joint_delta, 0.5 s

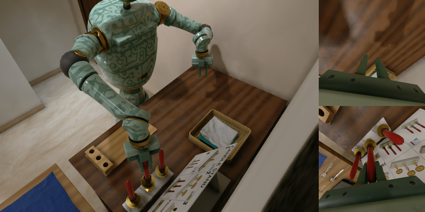R joints -56 139 36 64 137 -70 59, 621 -442 232, 19 -10 -98, 49 87 1, 20. L joints 60 46 -55 124 109 -132 50, 438 206 179, 19 1 -98, 87 46 18, 24. Torso joints 312. Base. Camera 897 -651 897, -48 50 -72, 74 67 -2

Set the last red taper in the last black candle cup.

R488501501495499508495493 L501499499498501499501500 B500500500
